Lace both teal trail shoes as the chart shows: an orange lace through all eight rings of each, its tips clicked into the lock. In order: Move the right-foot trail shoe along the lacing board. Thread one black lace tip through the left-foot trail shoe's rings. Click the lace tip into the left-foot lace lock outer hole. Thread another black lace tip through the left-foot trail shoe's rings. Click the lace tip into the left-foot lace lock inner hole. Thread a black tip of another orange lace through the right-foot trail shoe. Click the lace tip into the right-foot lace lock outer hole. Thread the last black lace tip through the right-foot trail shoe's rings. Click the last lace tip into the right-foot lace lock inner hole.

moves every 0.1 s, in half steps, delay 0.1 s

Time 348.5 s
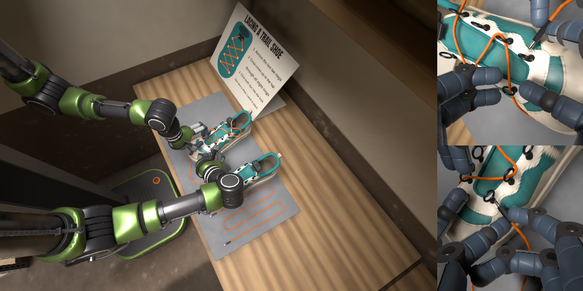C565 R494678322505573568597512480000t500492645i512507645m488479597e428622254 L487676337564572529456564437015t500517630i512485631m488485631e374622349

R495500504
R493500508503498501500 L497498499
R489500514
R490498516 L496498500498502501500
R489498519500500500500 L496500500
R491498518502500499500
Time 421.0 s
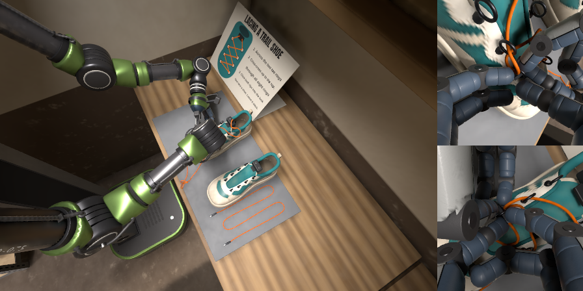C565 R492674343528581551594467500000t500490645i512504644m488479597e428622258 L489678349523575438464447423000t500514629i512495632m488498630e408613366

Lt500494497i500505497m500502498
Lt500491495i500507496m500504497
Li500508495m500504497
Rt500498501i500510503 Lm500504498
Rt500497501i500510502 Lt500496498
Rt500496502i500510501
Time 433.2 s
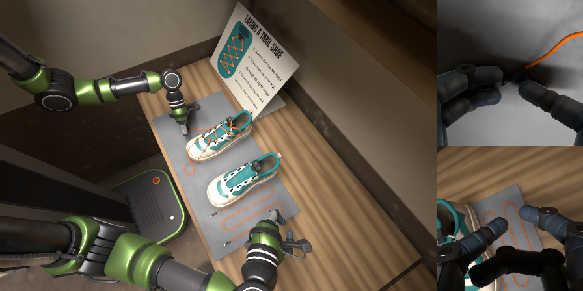C565 R541640257554578530519523405000t500489645i512517647m488479597e434622248 L463697363500600500525500403014t500516629i512485631m488485631e378622353

hold
hold
Lt500497501i500504500m500505500
Lt500496501i500505500
Li500505500m500505500
Lt500495501i500505500m500506500
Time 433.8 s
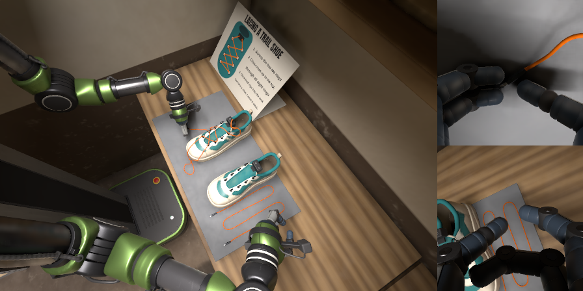C565 R541640257554578530519523405000t500489645i512517647m488479597e434622248 L463697363501600500525500403008t500514629i512488631m488489631e378622353

Lt500495500i500505500m500505500
Lt500495500i500505500m500505500
Lt500495500i500505500
Lt500499499i500501499m500501499
Lt500497498i500502498m500503498
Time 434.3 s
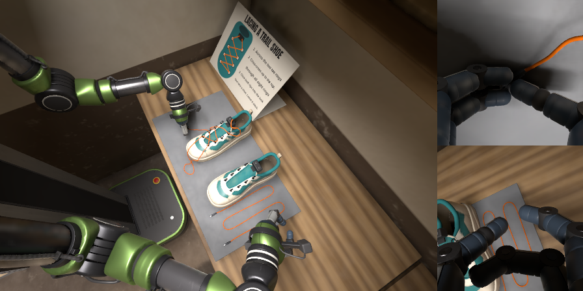C565 R541640257554579530519523405000t500489645i512517647m488479597e434622248 L463697363501600500525500403000t500508629i512494631m488495631e378622353

Lt500496497i500503497m500504497
Li500504498m500504498
Lt500496498
hold
Lt500497499
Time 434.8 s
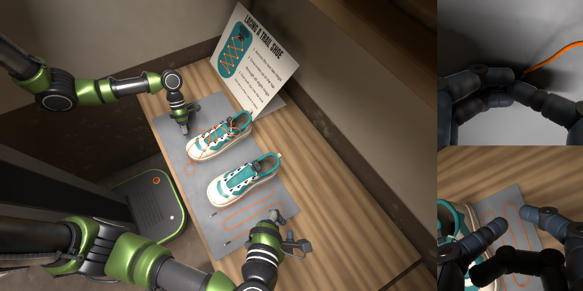C565 R541640257554579530519523405000t500489645i512517647m488479597e434622248 L463698363500600500525500403000t500506628i512495630m488497629e378622353

L497492499t500498500i500503499m500501500
L497484499t500499500i500502499
L496476502
L496468502t500498499i500503498
L495454504
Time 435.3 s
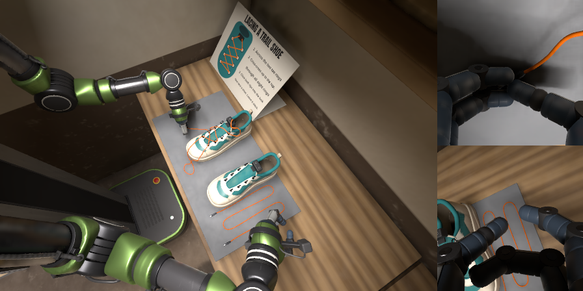C565 R541640257554579530519523405000t500489645i512517647m488479597e434622248 L462695363500600500525500403000t500506628i512495631m488497630e377622353

L496444506502502499500
L498444510511508495500
L503452512522516490500
L508460512528522484500
L512464512533526482500
